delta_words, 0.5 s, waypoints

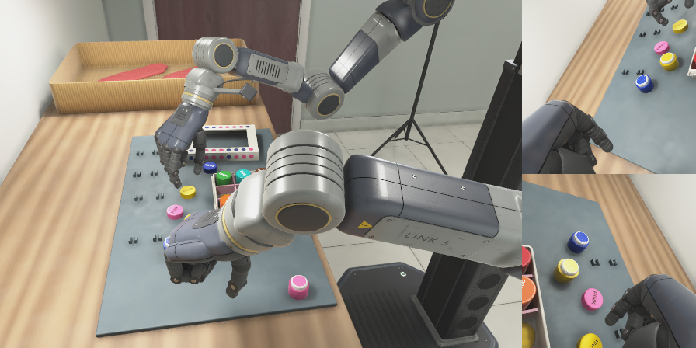R -133 457 642, 0 100 0, -57 0 -82, 24, tips 15 19 124, 15 74 125, 6 43 74, -9 40 66, -21 39 59. L -49 402 340, 0 100 1, 86 0 -51, 24, tips 15 -20 124, 15 -74 125, 7 -44 74, -10 -41 66, -21 -39 60. Base. Camera 513, 1 57 82, 100 -3 0

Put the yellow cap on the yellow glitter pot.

R left 3 down 25 cw 1 open 1t500501500i500500500m500500500r500500500l500500499 L right 0 open 1t500500500i500501500m500500500r500500499l500500500 B500500500
